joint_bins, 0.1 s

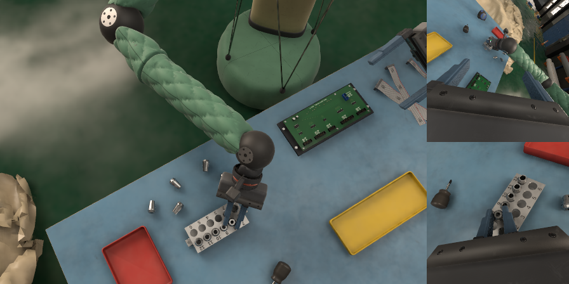R joints 62 22 -70 90 -157 77 65, 955 3 41, 72 -3 -70, -4 -100 0, 19. L joints 22 64 -12 141 65 -52 -133, 620 245 285, 69 -60 -40, -44 -79 43, 110. Torso joints 617. Camera 1055 -26 949, -30 -7 -95, -26 97 1

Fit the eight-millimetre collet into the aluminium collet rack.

128 128 128 128 128 128 128 80 128 128 128 128 128 128 128 255 128
